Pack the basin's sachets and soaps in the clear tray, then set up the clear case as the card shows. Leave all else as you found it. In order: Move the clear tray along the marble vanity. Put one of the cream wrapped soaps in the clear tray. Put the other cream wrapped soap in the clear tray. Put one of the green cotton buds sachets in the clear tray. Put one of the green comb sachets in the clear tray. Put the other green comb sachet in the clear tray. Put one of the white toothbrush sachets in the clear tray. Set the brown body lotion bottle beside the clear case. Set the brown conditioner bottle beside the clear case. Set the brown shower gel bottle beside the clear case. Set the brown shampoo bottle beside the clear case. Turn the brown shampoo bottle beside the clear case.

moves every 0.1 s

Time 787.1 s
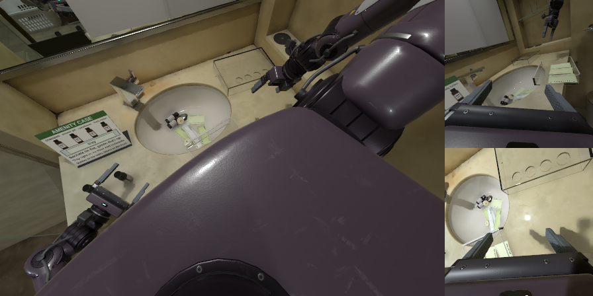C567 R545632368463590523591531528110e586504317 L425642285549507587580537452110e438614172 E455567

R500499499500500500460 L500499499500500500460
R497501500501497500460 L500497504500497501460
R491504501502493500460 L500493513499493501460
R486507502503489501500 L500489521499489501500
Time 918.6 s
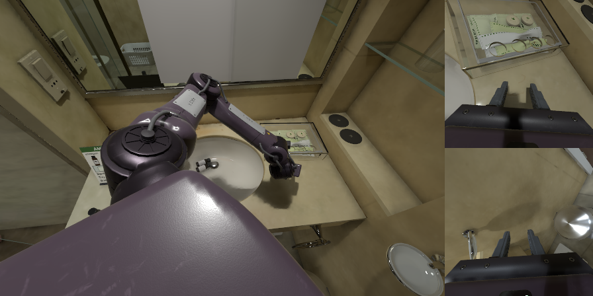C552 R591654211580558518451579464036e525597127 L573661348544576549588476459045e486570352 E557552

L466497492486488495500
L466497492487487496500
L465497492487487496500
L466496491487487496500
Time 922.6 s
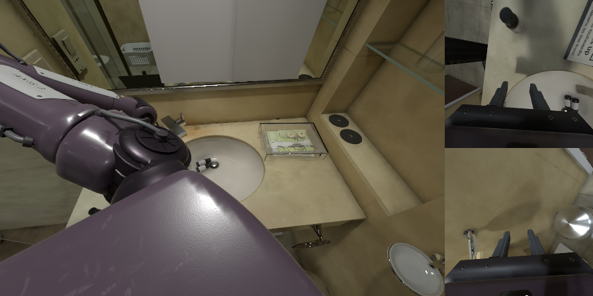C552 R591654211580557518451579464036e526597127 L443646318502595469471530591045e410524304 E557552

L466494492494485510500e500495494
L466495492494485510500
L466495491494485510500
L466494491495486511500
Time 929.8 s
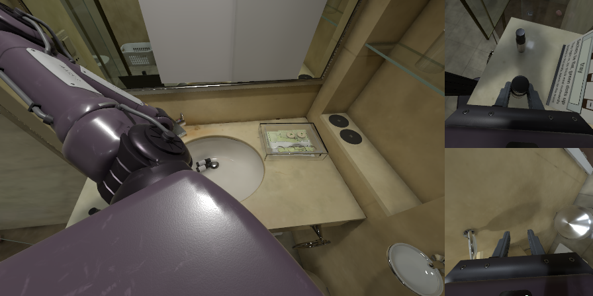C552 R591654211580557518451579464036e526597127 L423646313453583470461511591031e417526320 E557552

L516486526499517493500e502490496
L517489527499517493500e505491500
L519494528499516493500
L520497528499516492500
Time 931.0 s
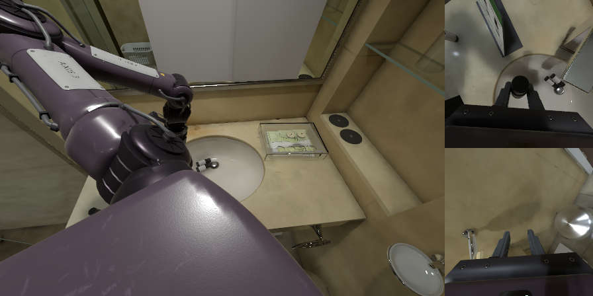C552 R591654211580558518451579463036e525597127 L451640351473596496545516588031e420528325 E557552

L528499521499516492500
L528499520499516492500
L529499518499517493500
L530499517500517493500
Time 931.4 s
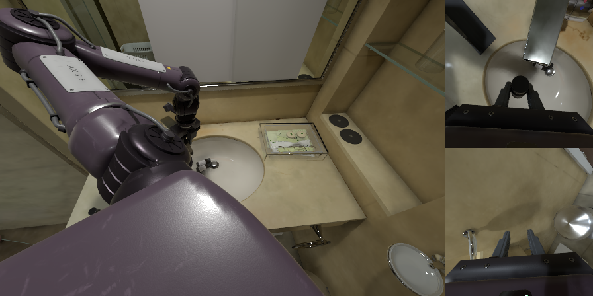C552 R591654211580557518451579464036e525597127 L464640361484599499568511573031e422532329 E557552

L531499516500516492500
L532499515499516492500
L533499514499517492500
L531499512499516493500
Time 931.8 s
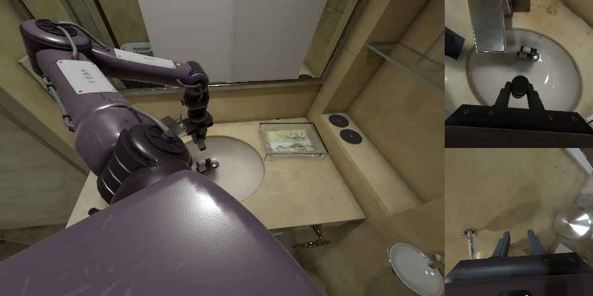C552 R591654211580558518451579464036e525597127 L478640368496600501585503553031e425536334 E557552

L519499506499509496500
hold
hold
hold
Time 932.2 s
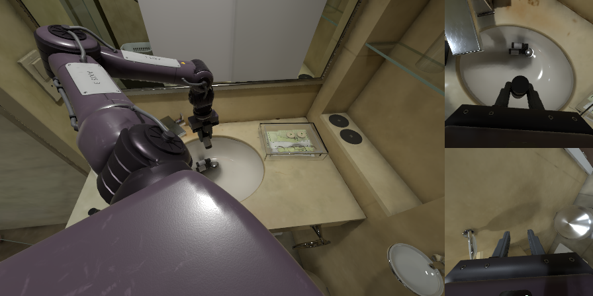C552 R591654211580558518451579463036e525597127 L483640370500600500589500546031e427538336 E557552

hold
hold
hold
hold
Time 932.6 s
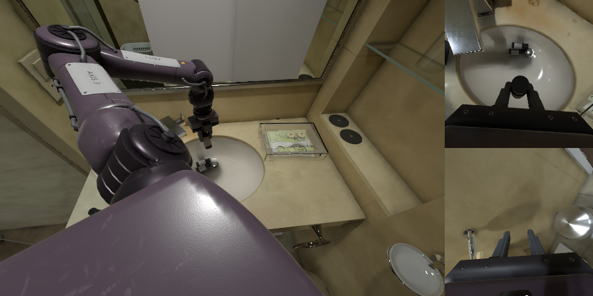C552 R591654211580558518451579463036e525597127 L483640370500600500589501546031e427538336 E557552

L499498498
hold
hold
hold
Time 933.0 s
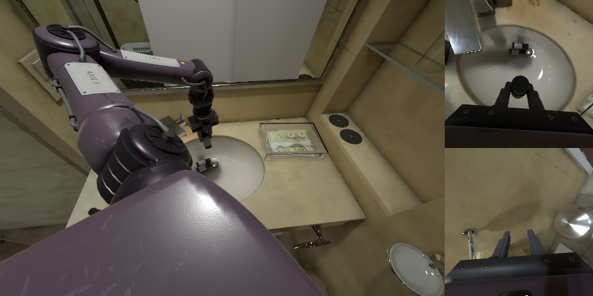C552 R591654211580557518451579464036e525597127 L483640370500600500589500546031e427538336 E557552

L516499505503508498500
L533499510506515497500
L540499511507517497500
L541498511507517496500
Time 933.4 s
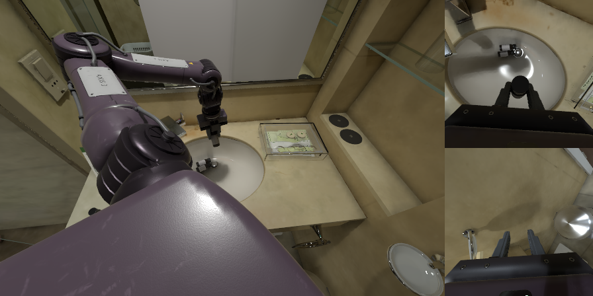C552 R591654211580558518451579463036e525597127 L495640374504600506596495529031e431543340 E557552

L541498509507516496500
L540498507508516496500
L541498505508517496500
L542498504507517496500
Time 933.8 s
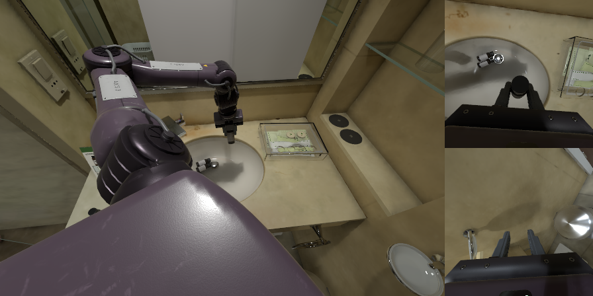C552 R591654211580558518451579464036e525597127 L513639378512598515599487502031e438552345 E557552

L542498503507516497500
L542498502507516497500
L542498501507517496500
L541497499507517496500e518513506
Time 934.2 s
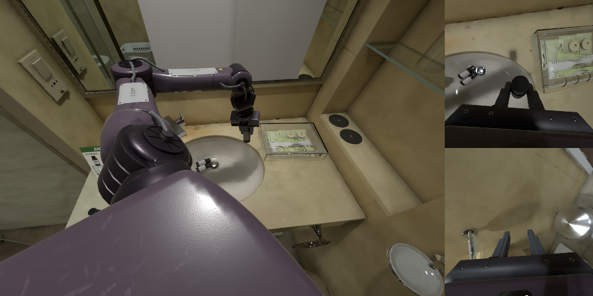C552 R591654211580558518451579463036e525597127 L530639379520596520596484479031e446560348 E557552

L541497498507517496500e521511506
L542498498507517496500
L543498497507516496500
L542498497507516496500
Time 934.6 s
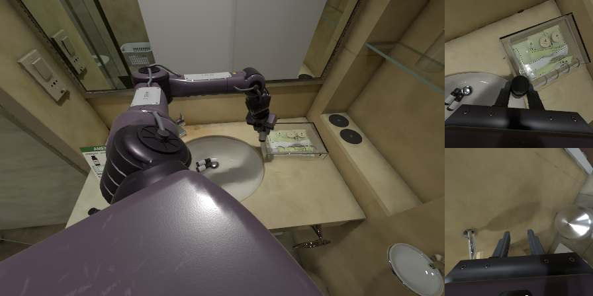C552 R591654211580558518451579463036e525597127 L551638379533592524585483450031e456565351 E557552

L541498496507517496500
L541497495507517496500
L542497494507516496500
L542498494507516496500
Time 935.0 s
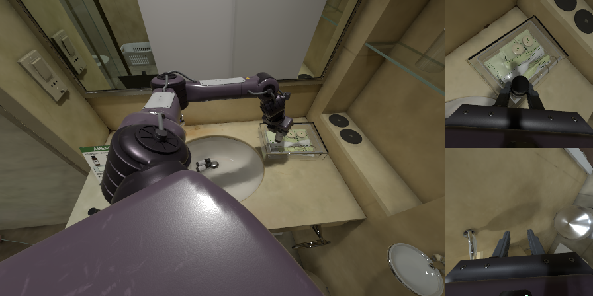C552 R591654211580558518451579464036e525597127 L570638378544587523568485428031e466570352 E557552

L542499494507517496500
L541501493507517497500
L540501493507517496500
L540501493507516496500
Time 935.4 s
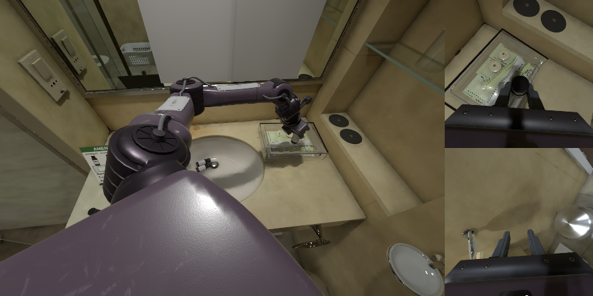C552 R591654211580558518451579464036e525597127 L589639375554582519546491412031e477574351 E557552

L540502493507516496500
L539502493507516496500
L532505493505514497500
L525508494504510498500
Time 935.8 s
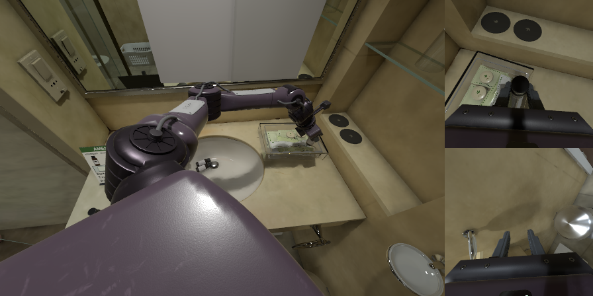C552 R590654211580558518451579464036e525597127 L604640373561578514525497403031e490576349 E557552

L516511496503506498500
L508511498502504499500
L501507499
hold
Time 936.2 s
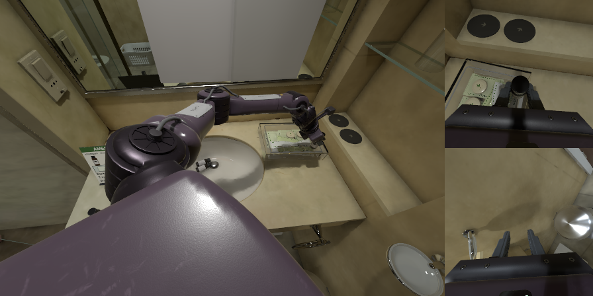C552 R590654211580558518451579464036e524596127 L611645372563577511516500401031e494578347 E557552

hold
L499499499
hold
L499502499
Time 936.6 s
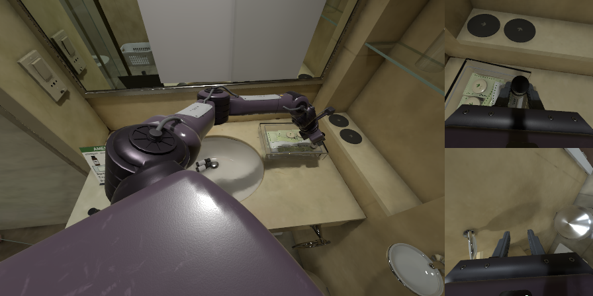C552 R590654211580558518451579464036e525596127 L610646372563577511516500401031e494578347 E557552

L499504499
L499505499
L499505499
L499505498500500499500
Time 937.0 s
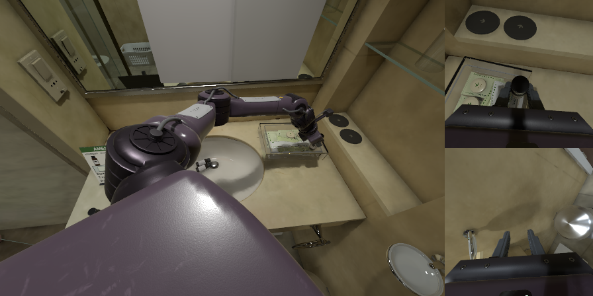C552 R590654211580558518451579464036e525597127 L610648372563577511516500401031e495579347 E557552

L499504499500500499510
L499502499500500500509
L499500499
hold
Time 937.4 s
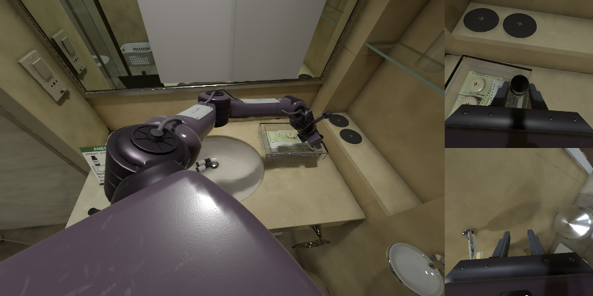C552 R590654211580558518451579464036e525597127 L610650372564577511516500401040e495579346 E557552

hold
hold
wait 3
L499498499
hold
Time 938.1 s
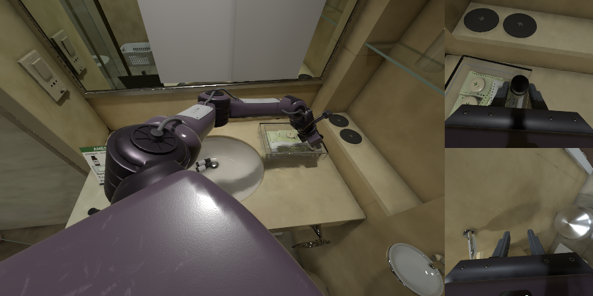C552 R590654211580558518451579464036e524597127 L610649372563577511516500401040e495579346 E557552

hold
hold
L488493497
L476487496499500500505
L467485496497498500500
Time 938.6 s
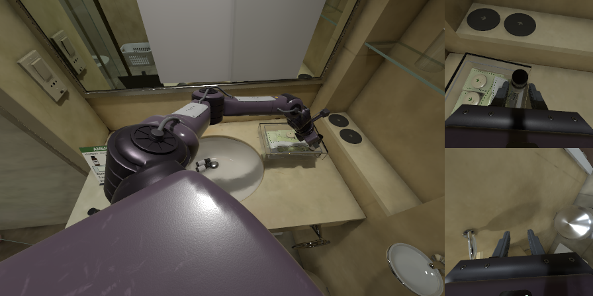C552 R590654211580558518451579464036e524596127 L605647371563577510517500401040e488578349 E557552

L463486495495496501500
L462489496493493503500
L464493497490491503500
L466497497488489504500
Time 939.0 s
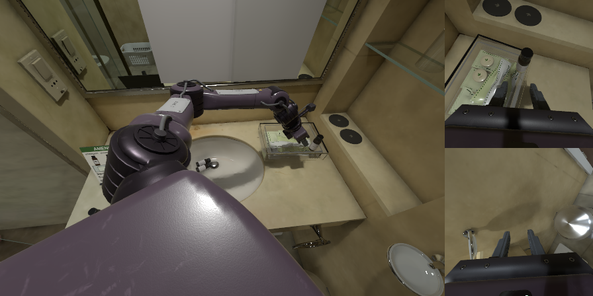C552 R591654211580557518451579464036e525597127 L589642370560579508527490404045e474575351 E557552

L466499497487488504500
L466499498487487504500
L464499498487487505500
L465498497488487505500
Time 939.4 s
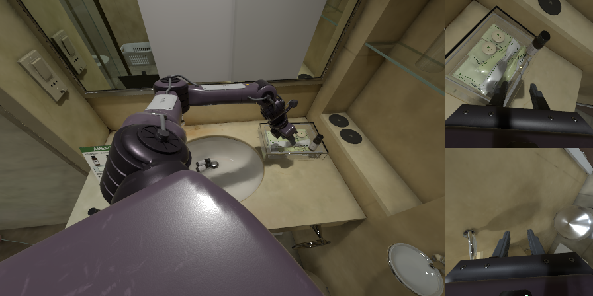C552 R591654211580558518451579464036e525597127 L574642369554584503546474415045e464572351 E557552

L465499497488487506500
L466498497489487506500
L466499497489487506500
L466499496489486506500
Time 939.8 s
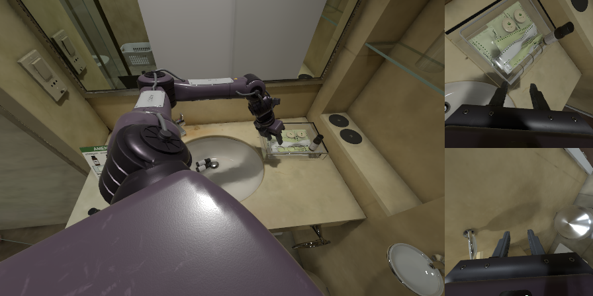C552 R591654211580558518451579464036e525597127 L558641368546589498565465432045e456567351 E557552

L465498496490486506500
L465498495490486506500
L466498495490486506500
L465499495491486507500
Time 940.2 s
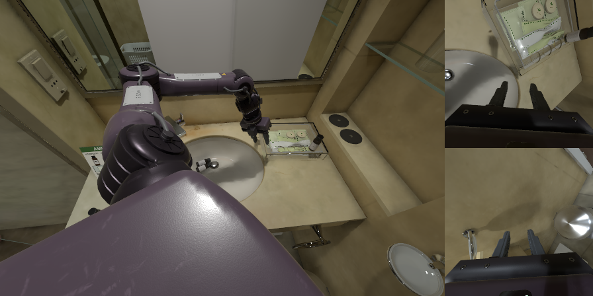C552 R591654211580557518451579464036e525597127 L543641366539592493581463454045e447562349 E557552

L465498494491486507500
L466498493491486507500
L466498493492485507500
L466498493492485508500
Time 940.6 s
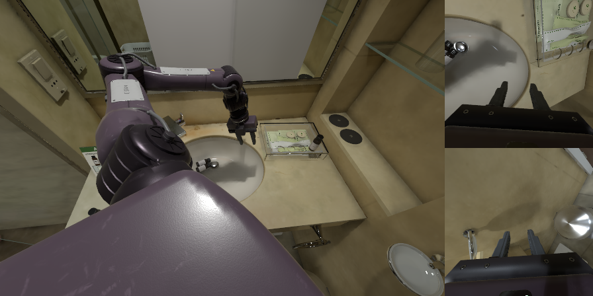C552 R591654211580558518451579464036e525597127 L528640364531594489592467479045e440555346 E557552

L466498492492485508500
L466498491493485508500
L466498491493486508500
L466498491493485508500
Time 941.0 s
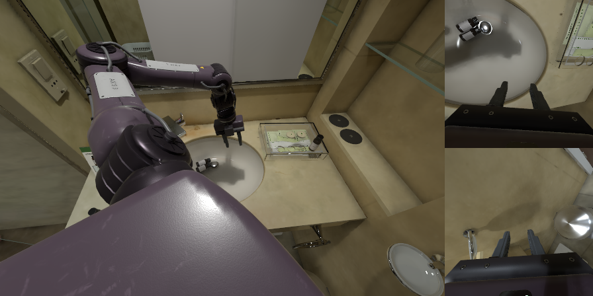C552 R591654211580557518451579464036e525597127 L513640361522596484597478505045e434547343 E557552

L466498490494485509500
L466498489494485509500e489489491
L466498488495485509500
L467498489495485509500
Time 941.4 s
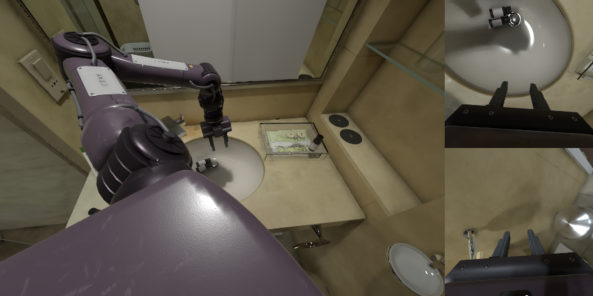C552 R591654211580558518451579463036e525597127 L498640357514597480595493529045e429541338 E557552

L469498488495486509500
L481498492497492505500
hold
hold
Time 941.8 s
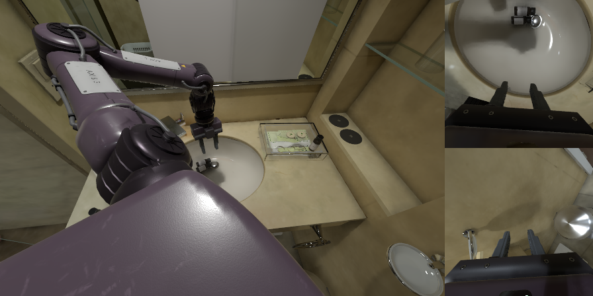C552 R591654211580557518451579464036e525597127 L489639354509597476591502542045e427538336 E557552

hold
hold
hold
hold
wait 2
